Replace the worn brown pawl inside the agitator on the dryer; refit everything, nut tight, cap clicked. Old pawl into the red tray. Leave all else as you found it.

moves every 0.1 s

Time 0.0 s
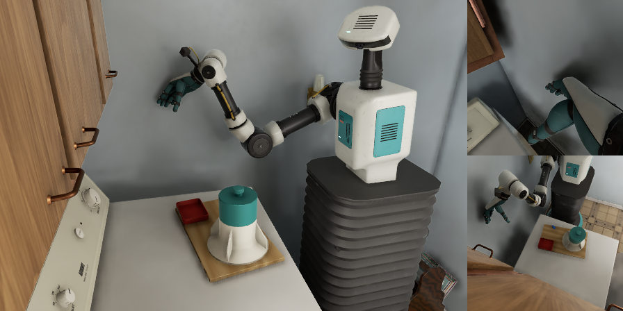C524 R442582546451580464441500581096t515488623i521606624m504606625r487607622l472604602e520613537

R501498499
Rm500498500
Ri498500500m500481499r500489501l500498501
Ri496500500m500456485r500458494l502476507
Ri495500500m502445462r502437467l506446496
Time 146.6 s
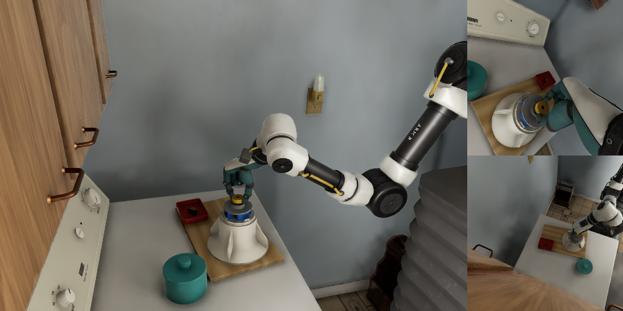C524 R503616448500600500427500568014t514527624i515565625m506545562r490543556l478542551e590608437

R501498499501551500500
R500498498501540500500
R500497498501525500500
R500497499501513500500
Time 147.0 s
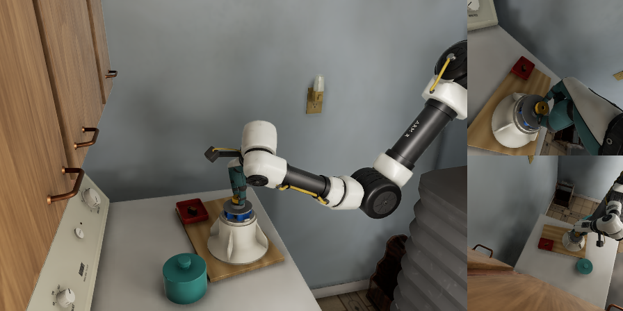C524 R503616448500600501474499597014t514527624i515565625m506545562r489543556l478542551e582602429

hold
R501498499500501500500t504512497
hold
Rt503510498i501490498
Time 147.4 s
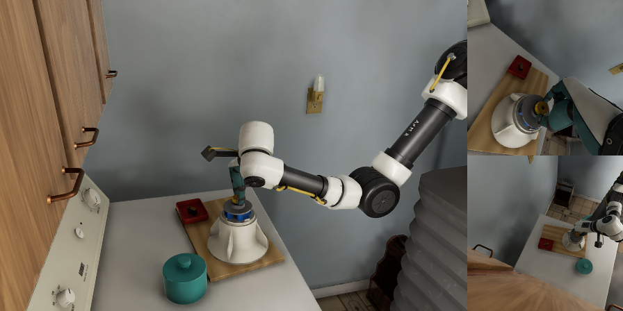C524 R503616448500600501478499598014t514526624i515565625m506545562r489543556l478542551e581601428

R500498499500499500500t500504499i500496499
Rt499499500i500501500
R500498499500498500500t499497500i500503500
R501498499500496500500t500495500i501504500
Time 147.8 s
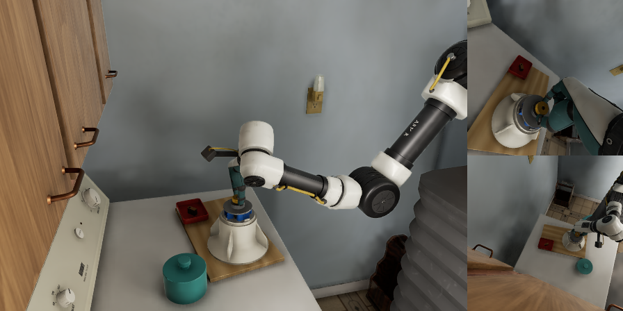C524 R503616448501600501477499597016t514525624i515567625m506545562r489543556l478542551e581601429

R501498499500486500500t501494500i501506500m500499505r500499502l500500502
R502498499500474500500t501497500i500505500m500499506r500498506l501498505
R502498500500461500500m500500507r500498504l500499503
R502498500500452500500m500500506r500498506l501498505
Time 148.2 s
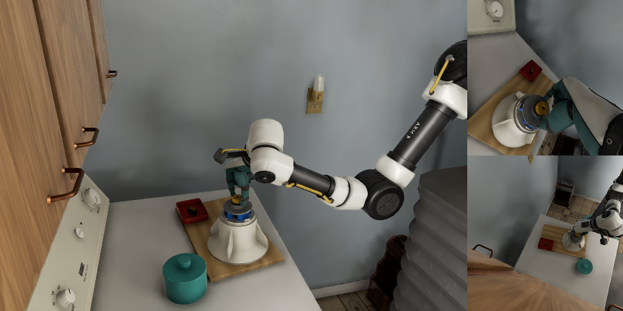C524 R502616448501600501454500589024t514520624i515573625m506544567r490542560l478541554e586605432

R501498499500447500500m500500505r500499505
R501498499500445501500m500499504
R501499499500445501500m500500502l500500502
R501499499500445500500r500500501
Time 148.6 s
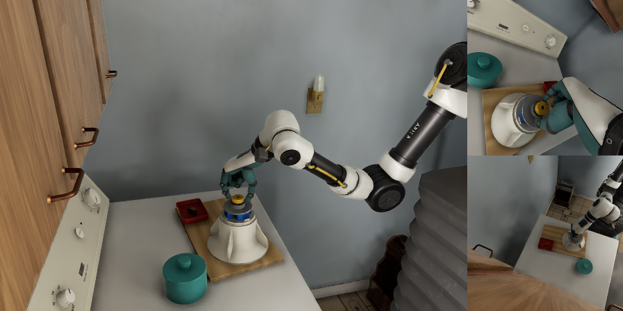C524 R502616448500600501404499528023t515520624i515574625m506543574r490540565l478539559e594609449

R501498499500445500500
R501498498499444499500
R501499498499445499500l501500500
R501498499499445499500
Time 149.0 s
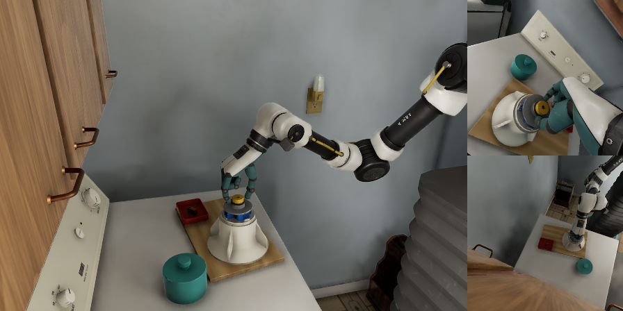C524 R503616448500600502411501454024t515520624i515574625m506544574r490540566l478539559e594600476

R500498499499446499500
R499498500499445500500
R499498499499446500500
R500498499499447499500
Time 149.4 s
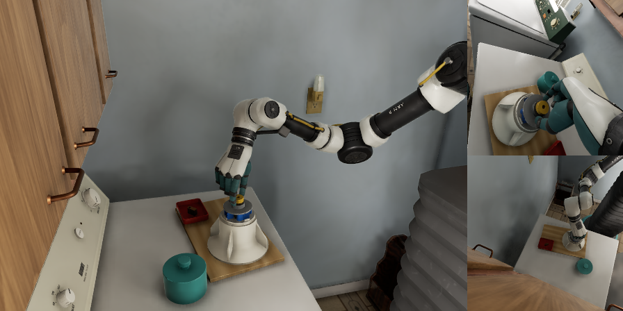C524 R502616448499600501466501406024t515520624i515574625m506544574r490540566l479539559e583591480

R501497498499455499500
R501497499499468500500
R501498500500482500500
hold
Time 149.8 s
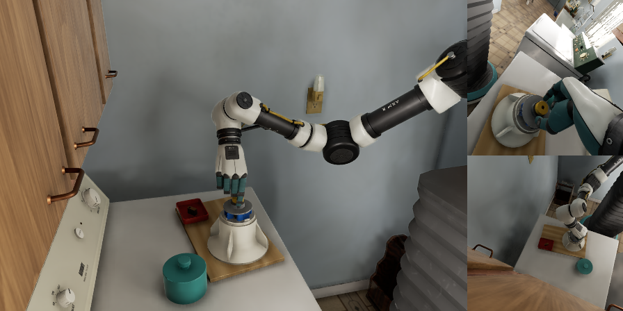C524 R502616447499600499511500401024t515520624i515574625m506544574r490540566l479539559e572588472

hold
R502498499
hold
Rt501504500i500495500
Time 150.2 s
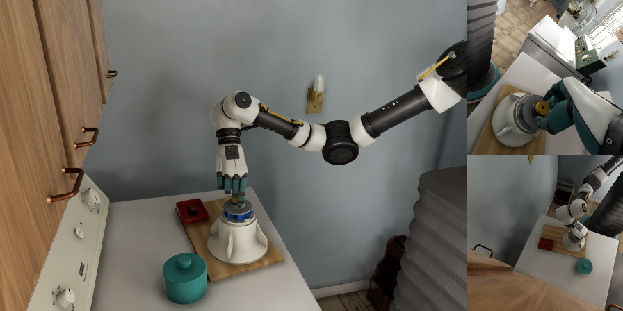C524 R502616448500600500514500401023t515520624i515574625m506544574r490540566l479539559e572587471

hold
Rt500504500i500495500
Rt500503500i500495500
Rt500503500i500495500
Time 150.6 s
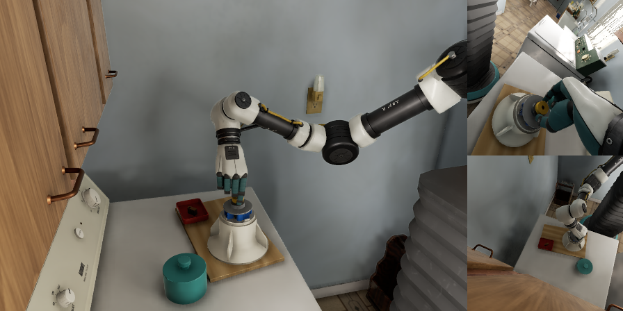C524 R502616447500600500514500401016t515525624i515568626m506544574r490540566l479539559e572588471

Rt500503500i500495500
Rt500499500i500498499
Rt500504499i501494498
Rt501509498i502489497m500500497r500500497l500500498
Rt501513497i502486496
R501498500500506500500m500500497r500500497l501500497
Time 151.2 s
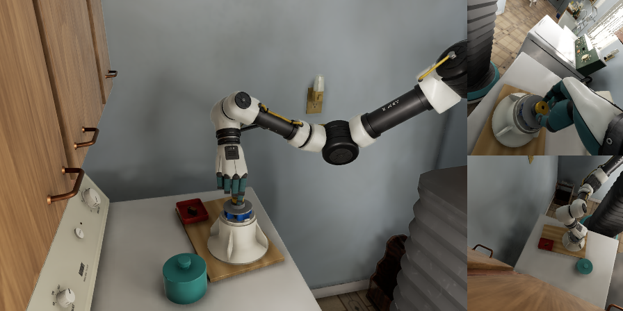C524 R502616447500600500513500401013t515527624i516566625m507544571r490540563l478539557e572588471

R501498500500518500500m500500497r500500497
R502498500500532500500m500500497l501501498
R502498500500545501500m500500497r500500497l500500498
R502499500500552501500m500500497l500500498
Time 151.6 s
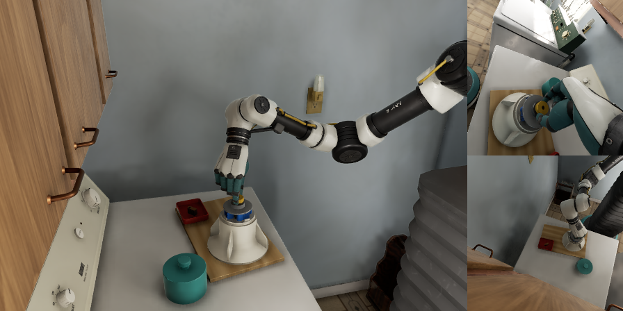C524 R502616448500600500467500406013t515527624i516566625m507544568r490540560l479540555e581590479

R502499500500555501500m500500497r500501497l500500498
R502498499500556500500
R502498499500556500500t502510498m500500497r500501498l500501498
R501498499500555501500
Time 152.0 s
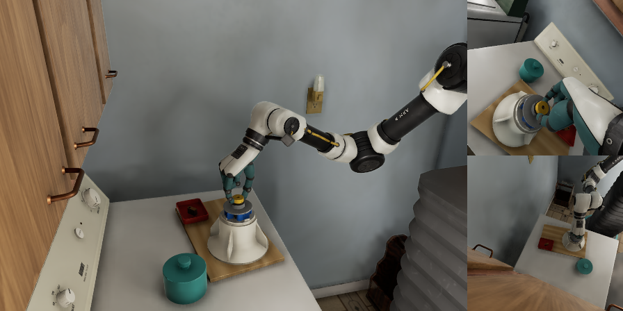C524 R502616448500600500416500445013t514527624i515566625m507544565r490541558l478540553e593598479

R502498499501555501500
R502498499501554500500m500501499r500501499l500501499
R502498498501555500500
R502499498501557500500
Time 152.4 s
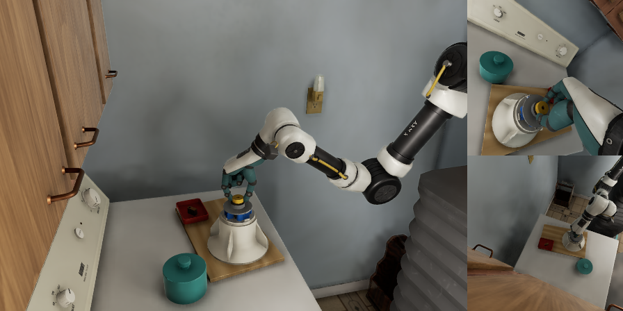C524 R502616448500600500401500516013t515527624i515566625m507545563r490542557l478541551e595608455

R502498498501557500500r500501499
R502498498500556499500
R501498498500555499500
R501498498501549499500
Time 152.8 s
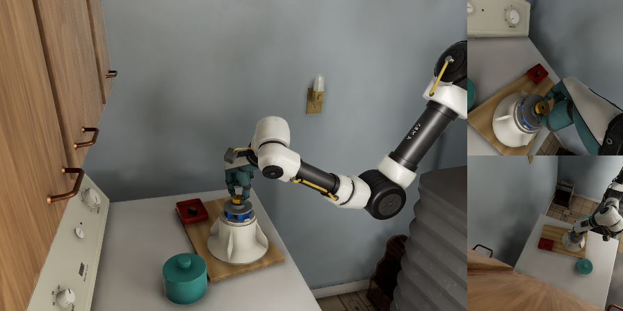C524 R503616448500600499447501585014t515527624i515566625m507545563r490543556l478542551e588606434

R502498497502533500500
R501498499500485500500
hold
R502498500
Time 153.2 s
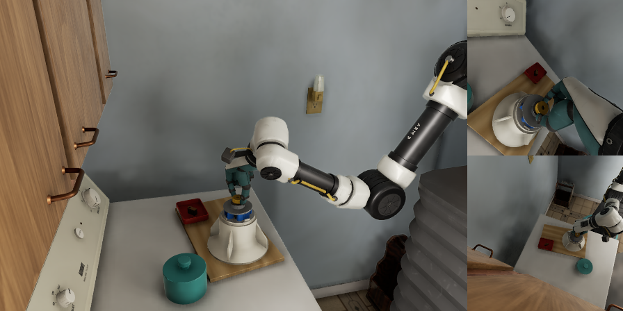C524 R503616448500600499443501582014t516526624i515565625m507545563r490543556l478542551e587606433

hold
hold
R501498498t501507499i501493499
R501497499t500501500i500499500
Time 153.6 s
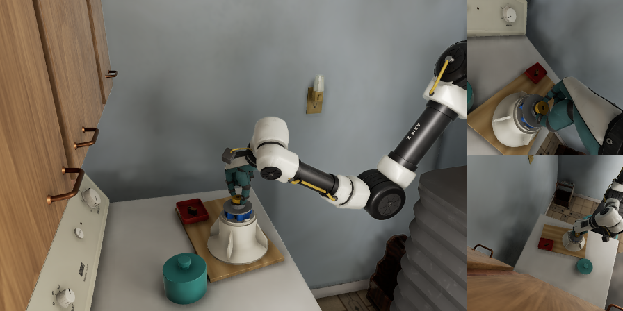C524 R503616448501600499443501582014t515526624i515566625m507545563r490543556l478542551e587606433

Rt500498500i500502500
R501497499t500496500i500503500
R501497499t500492500i500508500m500499502r500499502l500500501
Ri500508500m500499506r500499504l501498503
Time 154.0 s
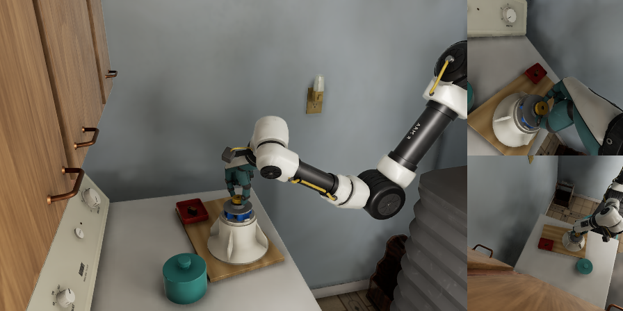C524 R503616448501600499443501582020t515522624i515570626m507545563r490542556l478542551e587606433

Rt500496500i500505500l501498505
Ri500502500m500500506r500499506l500499503
Rm500500506l500500502
Rr499500503l500500502
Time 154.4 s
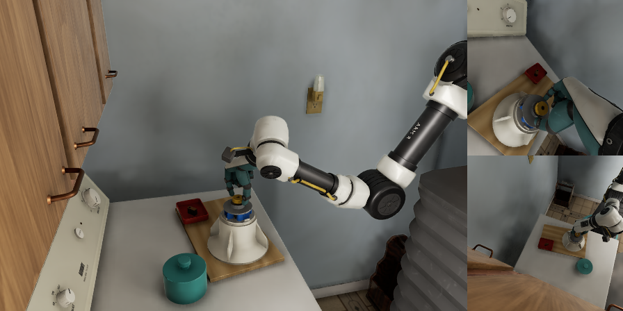C524 R503616448501600499443501582027t515518624i515575625m507544572r490541563l478540556e587606433

Rr500500502
R502498500m500500501r500500502l500500502
hold
Rr500500501l500500502
Rl501500501
hold
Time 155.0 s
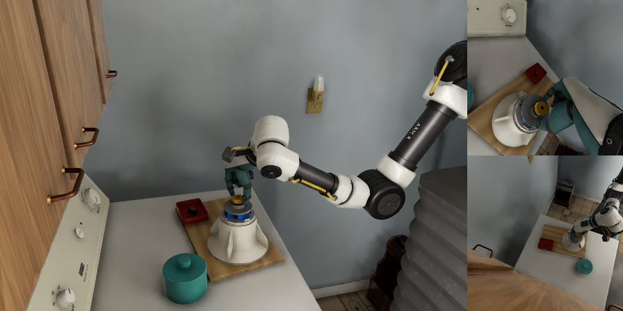C524 R503616448501600499443501582027t515518624i515575625m507544574r490541566l479539559e587606433

Rl501499501
Rt500504500i500496500
Rt501511498i501490498m500500498r500500499l500500499
R501498499500498500500t500505499i500495499m499500500r500499500l500500499
R501498499500497501500t500498500i500502500m499500501r500500501l500500501
R501498499500490501500t499495501m500500502r500500501l500500501
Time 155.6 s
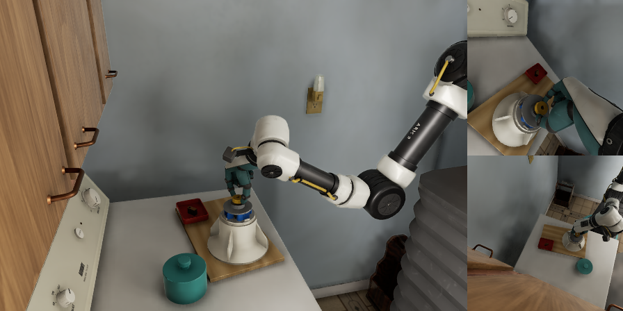C524 R503616448500600499441501581018t516524624i515570625m506544573r490540566l479539559e587606433

R501499499500480500500
R502499500500468500500
R502499500500457500500
R501498499500450501500
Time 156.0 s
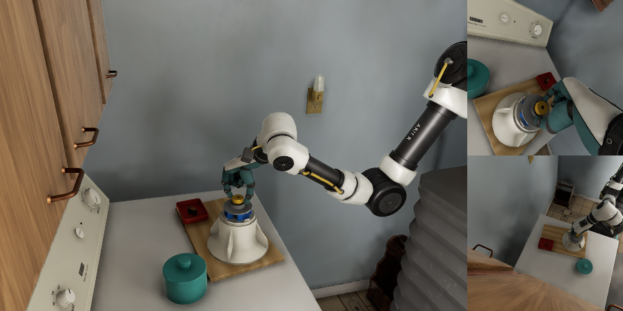C524 R503616448501600499414501552023t515520624i515573625m506544574r490540566l479539560e592608442

R501498499500447501500
R501498498500447501500
R501498498500446500500
R501498498499446500500
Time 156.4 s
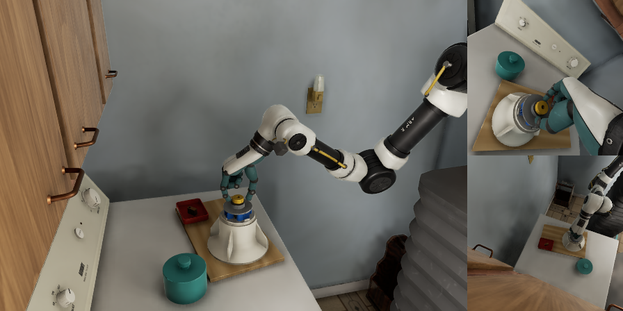C524 R503616448500600501402501482023t515520624i515573625m506544574r490540566l479539560e595605467

R501498498499448500500
R501498498499448500500
R500498498499447500500
R499498499499447500500
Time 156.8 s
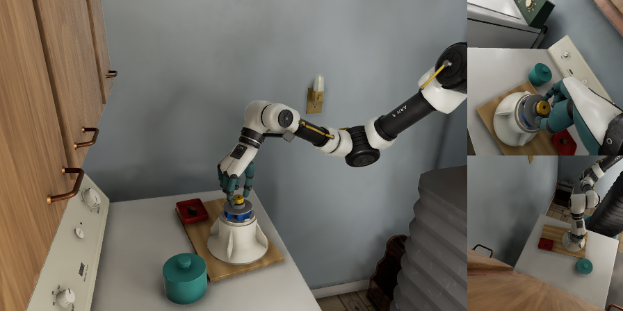C524 R503616448500600501438501421023t515520624i515573625m506544574r490540566l479539560e589594482

R499498499499448500500
R500498499499453500500
R501498498499464500500
R501498499500477500500
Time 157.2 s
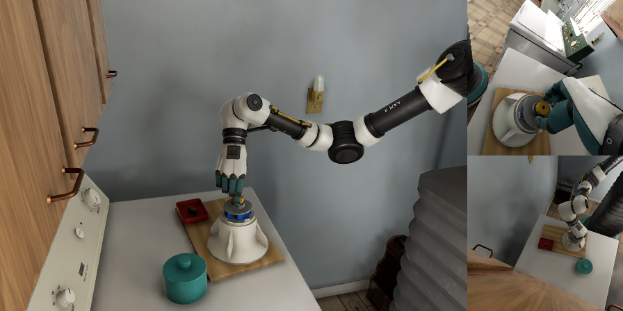C524 R503616448500600500491500400023t515520624i515573625m506544574r490540566l479539560e576589475

R501498499500489500500
hold
R502498500
hold
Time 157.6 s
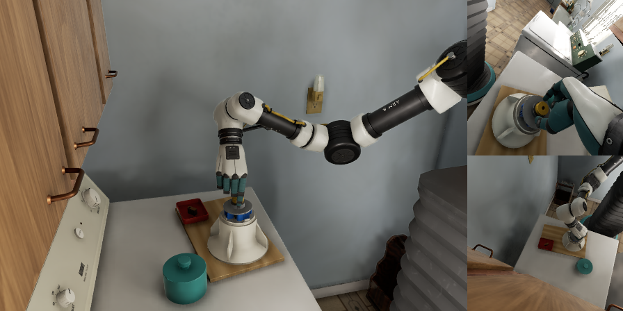C524 R503616447500600499506499400023t515520624i515573625m506544574r490540566l479539560e574588473

Rt500506500i500496500
hold
Rt500506500
Rt500505500i499496500
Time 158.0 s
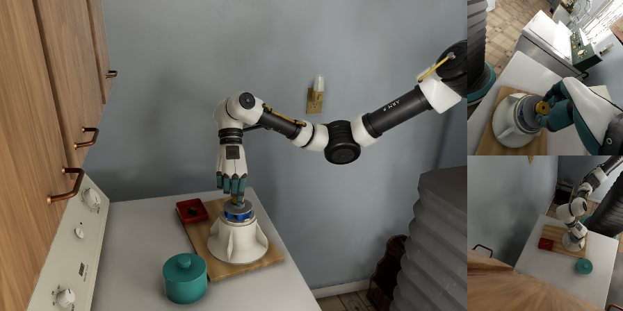C524 R503616448500600500506500400016t515525624i516570625m506544574r490540566l479539560e574588473

Rt500499500
Rt500499500i500496500
Rt500502500i500499500
Rt500510498i501493498m500500499r500500499l500500499
Rt501516496i502487496m500500497r500500497l500500497
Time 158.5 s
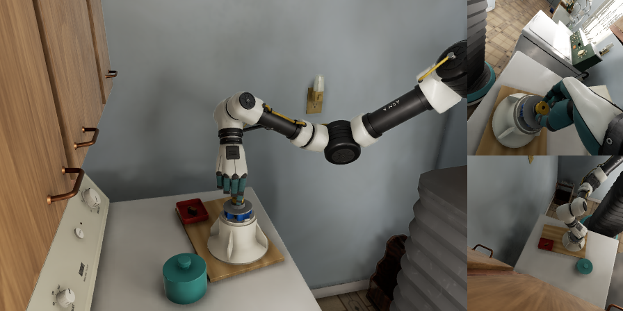C524 R503616447500600500506500400014t515526625i515567625m507544574r490540566l479539560e574588473

Rt502519494i503484495l501500497
R501498499500502500500m500500497r500500497
R501498499500508500500i502484495m500500497r500500497l501501498
R501498499500517500500m500500497l501500498
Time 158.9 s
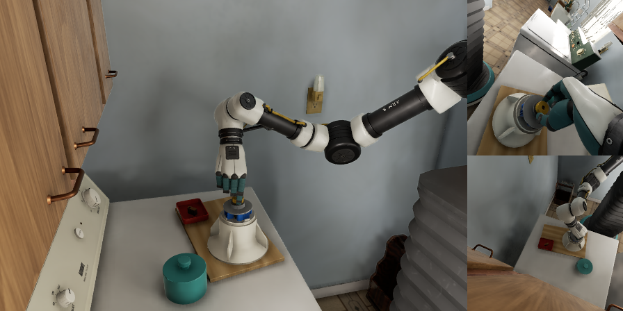C524 R502616448500600499504499400012t515528624i516566625m507544571r490540563l479539557e575589474

R502498499500525501500m500500497r500500497l500500498
R501499499500531501500m500500497r500500497l500500498
R501499499500531501500
R501499499500530500500t502517495m500500497r500501497l500501498
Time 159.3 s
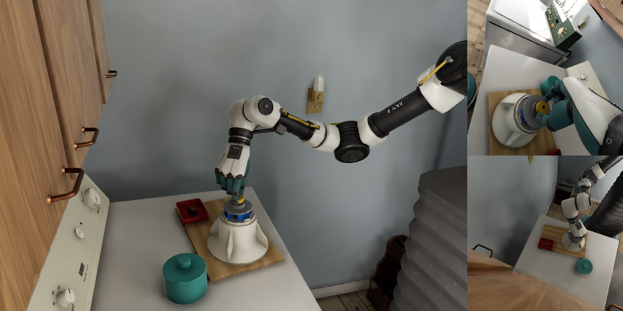C524 R503616448499600500464499407012t515528624i515566625m507544567r491540559l479540554e584591481

R501500499500531500500
R500500499500533500500m500500497l500501498
R500500499500535500500m500501498r499501499
R500500499500535500500
